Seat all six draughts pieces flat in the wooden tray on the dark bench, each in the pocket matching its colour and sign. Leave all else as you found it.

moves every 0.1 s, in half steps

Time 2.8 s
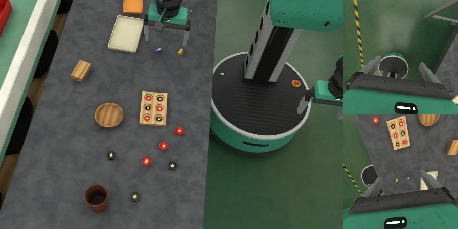C559 R510729454501600500401501511110e485708537 L625729393500600499401500510110e706714418

R503498503 L503498503
hold
R499502501500502500500
R496508499499506499500
R492516494499510496500
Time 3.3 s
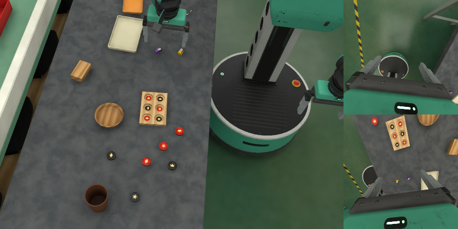C559 R509730454501600500401501513110e485709537 L625729393500600499401500510110e706714418

R489522491499514493500
R486530488499518493500
R486536486499522493500
R489542480500524492500e497528491
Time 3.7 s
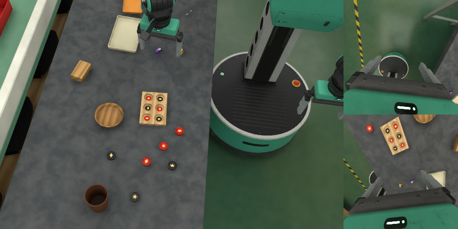C559 R506738450507600499404507528110e485716536 L625729393500600499401500510110e706714418

R490548473500524492500e499538482
R495554466500524492500
R501560460502524490500e503552466
R508558453503524492500e505552459
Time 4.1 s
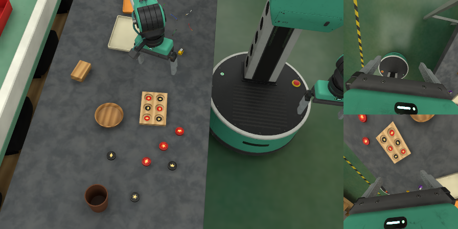C559 R504751442514599498412514545110e485725531 L625729393500600499401500510110e706714418

R515558449503522494500e508550448
R522558442503522497500e509544444
R529554438503520497500e512538438
R535548435503518500500e515532429
